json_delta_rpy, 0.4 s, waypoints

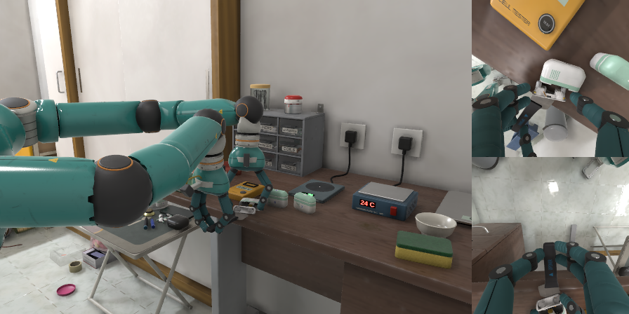R 569 76 11, 3 10 -99, -74 67 4, 13, tips 0 -17 145, 12 13 146, -12 14 146. L 655 161 25, -5 -12 -99, 98 -18 -3, 61, tips 0 39 145, 12 -39 146, -12 -39 146. Camera 536 -670 365, 11 96 -25, 99 -11 0

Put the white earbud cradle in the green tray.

{"right": {"position": {"x": -0.1, "y": 0.3, "z": 0.2}, "grip": 0.00, "thumb": {"thumb_x": 0.0, "thumb_y": 25.2, "thumb_z": -12.1}, "index": {"index_x": 0.0, "index_y": -20.8, "index_z": -9.8}, "middle": {"middle_x": 0.0, "middle_y": -21.2, "middle_z": -9.2}}, "left": {"position": {"x": -0.1, "y": 0.3, "z": -6.0}, "rotation": {"roll": 0.0, "pitch": 0.0, "yaw": -0.2}, "grip": 0.51, "thumb": {"thumb_x": 0.0, "thumb_y": 2.3, "thumb_z": 0.2}, "index": {"index_x": 0.0, "index_y": -1.9, "index_z": 0.2}, "middle": {"middle_x": 0.0, "middle_y": -1.9, "middle_z": 0.2}}}
